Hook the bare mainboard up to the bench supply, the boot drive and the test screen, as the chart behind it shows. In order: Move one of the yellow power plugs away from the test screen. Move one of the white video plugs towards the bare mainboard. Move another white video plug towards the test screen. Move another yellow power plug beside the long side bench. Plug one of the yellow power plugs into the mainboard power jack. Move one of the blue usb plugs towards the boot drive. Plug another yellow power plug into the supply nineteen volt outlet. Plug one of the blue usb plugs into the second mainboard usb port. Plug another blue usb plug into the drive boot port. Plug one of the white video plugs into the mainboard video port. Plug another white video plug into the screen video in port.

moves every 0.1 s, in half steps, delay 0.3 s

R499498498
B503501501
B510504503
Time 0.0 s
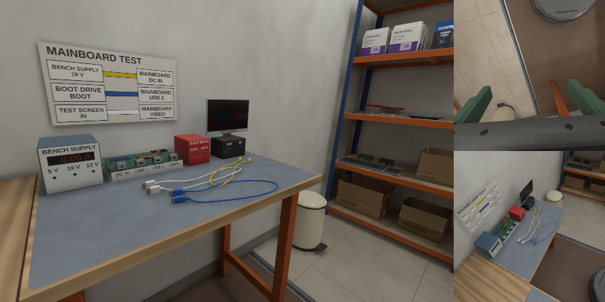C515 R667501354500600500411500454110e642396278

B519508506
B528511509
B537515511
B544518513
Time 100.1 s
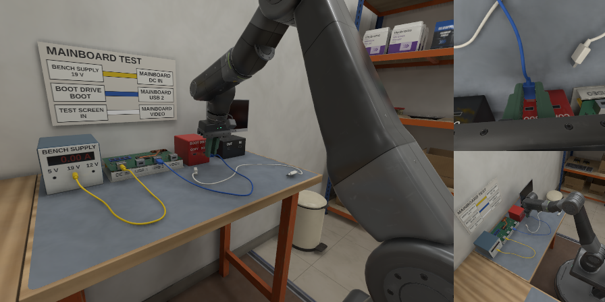C515 R485554438485597518422499438016e526457350

R500498500
R495500510503500497500
R491500519505498496500
R489500520
R490500514502500499500
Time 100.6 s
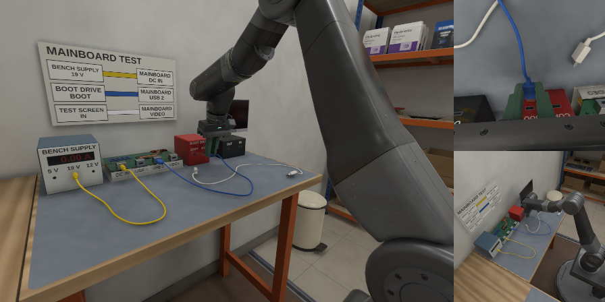C515 R485554439486597518422500438016e526457350

R491498511
R491498511
R488498514
R486498517
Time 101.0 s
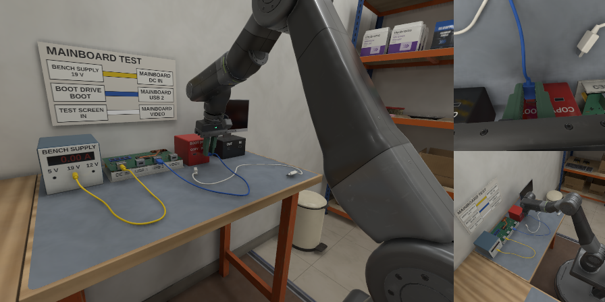C515 R483554442488597520422503438016e524460353

hold
hold
R499500502
R503500497
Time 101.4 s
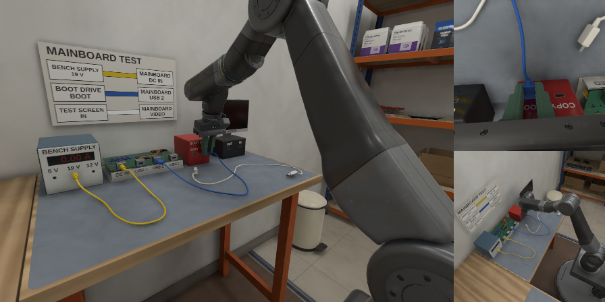C515 R482554444489598518422503438016e522462355

hold
R503498495
hold
hold
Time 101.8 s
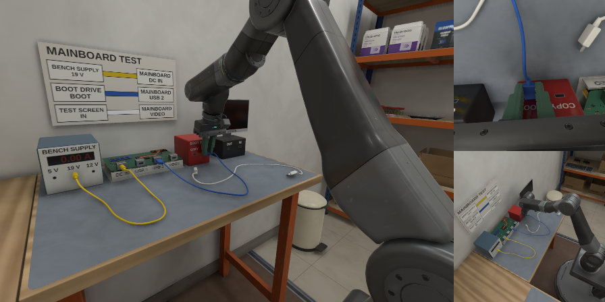C515 R482554444487597520422503438016e523461354

R503498497500500500510
R503498497500500500506
hold
R501498498
hold
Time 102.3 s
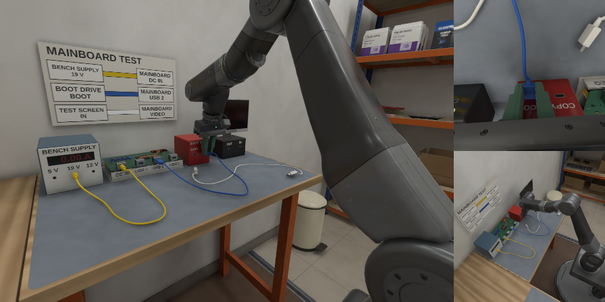C515 R482554444487597521422503438016e523460353

hold
R501490498
R501478498
R502468493496504501500
R507464483489510505500
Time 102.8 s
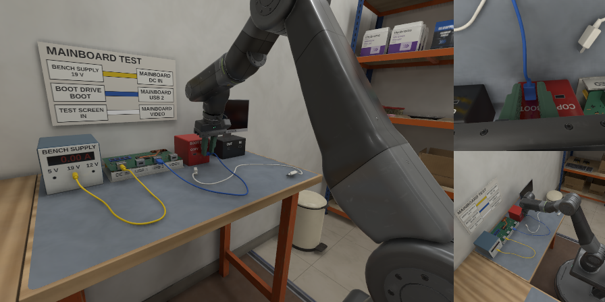C515 R482554444487597520422503438022e523460353

R507468469482514510500
R505476455479518513500
R499488448477522515500
R494494445476522518500
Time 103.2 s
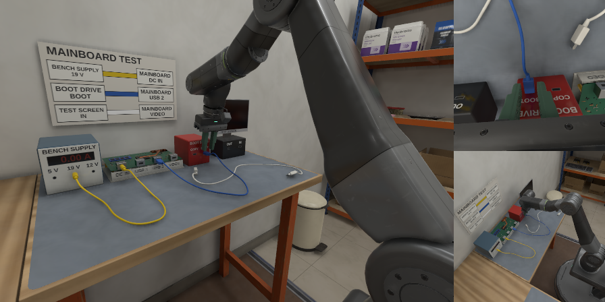C515 R483547441485598516419497442022e526458351

R488504445476520518500
R482512447477520520500
R482520453479518519500
R485526463481516518500
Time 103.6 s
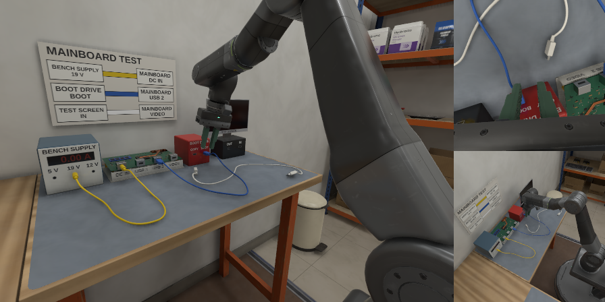C515 R482545430475597502412478457022e529455348

R487530472484514517500
R491528484488512516500
R497524490493508511500
R499522496495504506500
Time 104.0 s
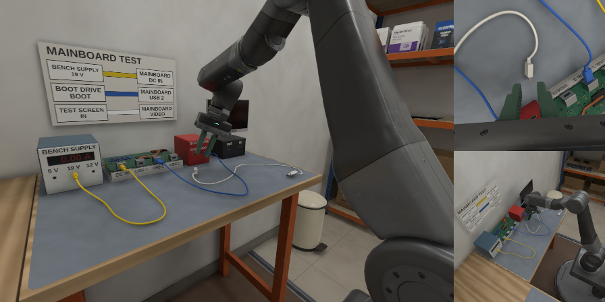C515 R478550422463592493412462472022e530454348

R499516496
hold
hold
hold
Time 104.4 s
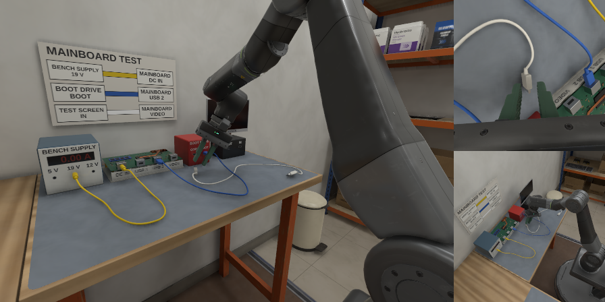C515 R477556419454588490414453481022e531455350

R502498499
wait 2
R501512498
R501526498
R500526500
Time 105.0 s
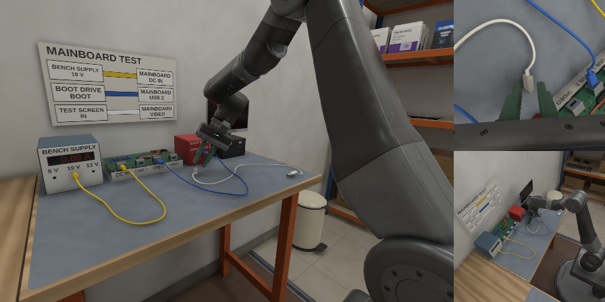C515 R477556419454588489414453481022e530456350

R499518498
R494508495
R486504494
R481504491500500500500
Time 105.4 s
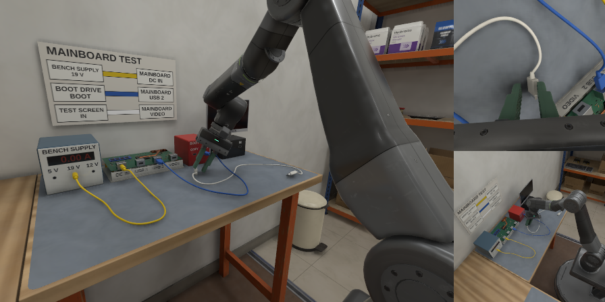C515 R477561420454588489414453481022e530457352

R481506493501500498500
R490508495504500484500
R496506495506500471500
R497502497511502467500
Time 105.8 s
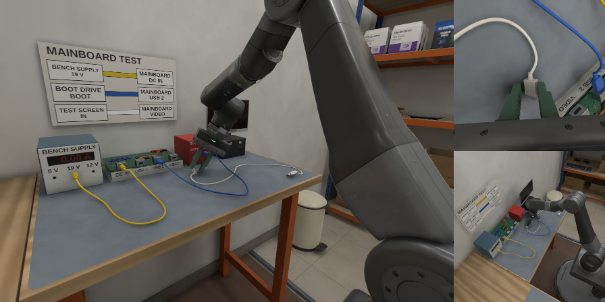C515 R474561419454588490414453481022e528457352

R498502499517502468500
R499502498522502470500
R499502498528504475500
R499502498531504478500
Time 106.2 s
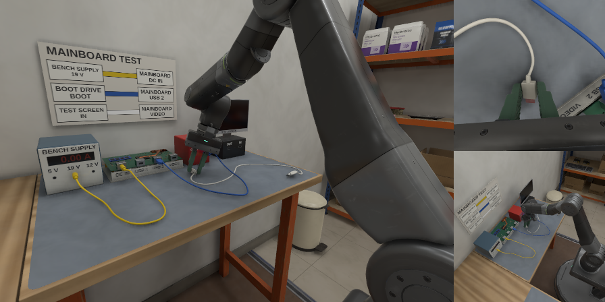C515 R473563418473596496406472479022e523458350

R499502498528502481500
R501502498517500488500
R501500498
hold
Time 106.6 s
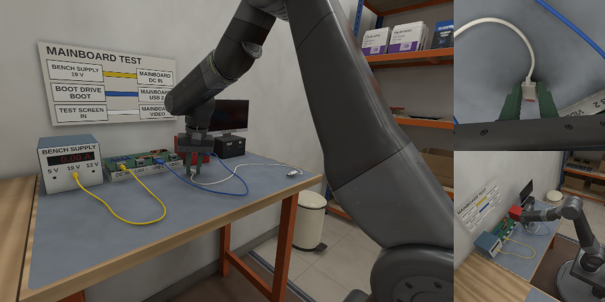C515 R472564418492598516403495478022e519456343

hold
R502498499500500500490
R502498499500500500490
R502498499500500500490
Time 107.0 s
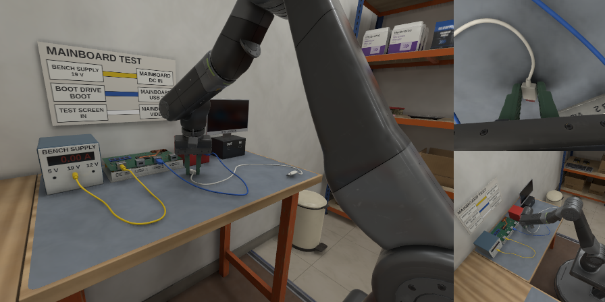C515 R472564418495598521402500478022e517456341

hold
hold
hold
R500496500
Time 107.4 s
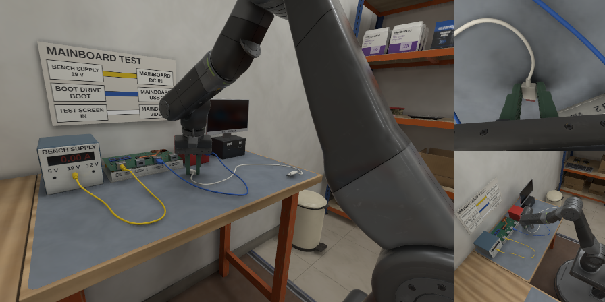C515 R472564418495598521402500478021e518456341

R501482498502496499500
R501466498502490501500
R500452494502480501500
R498450488504472501500
R486460475507468502500
R476476468506468505500
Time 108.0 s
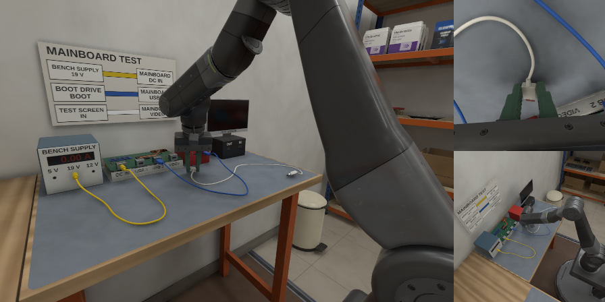C515 R472560418494597522403500474020e519455340

R468496485505470503500
R464512507505474503500
R468514520503478503500
R477508522503484503500
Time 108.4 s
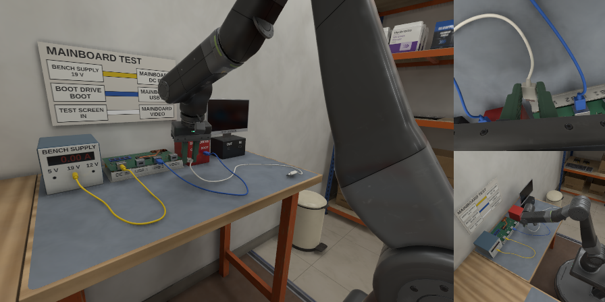C515 R468552413486596524413500451020e523451334

R485500519502492501500
R488500514
R494498508
hold
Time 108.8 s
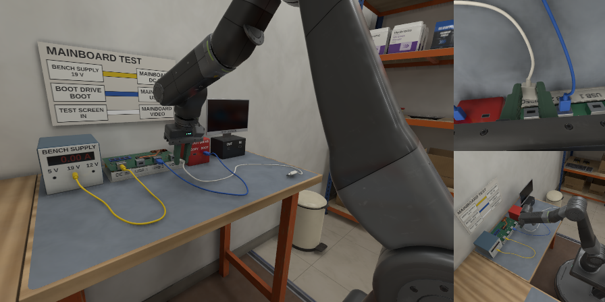C515 R462554417481595524421500438020e519454338

hold
hold
hold
R502500499503500495500
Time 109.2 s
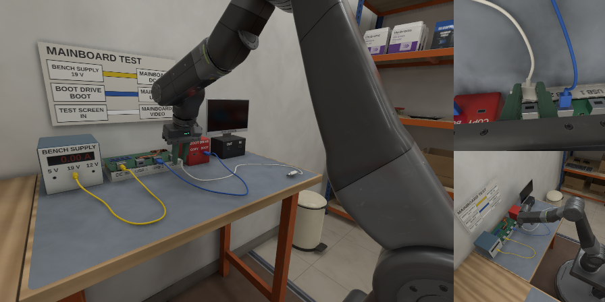C515 R460554419481595524422500438020e518454338

R502500499510500491500
R500498500514498485500
R500496500514500483500
R502500499512500486500
R504500499511500488500
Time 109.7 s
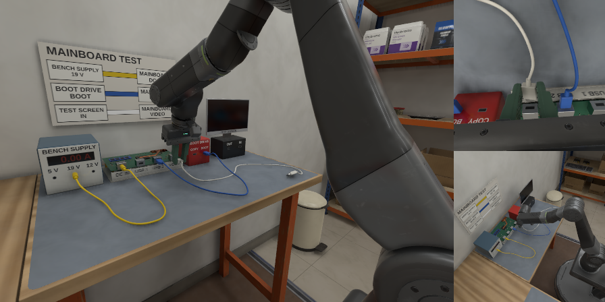C515 R460554419486595528422507438020e517455337

R502498499510500491500
R500496500506500494500
R502498499
hold
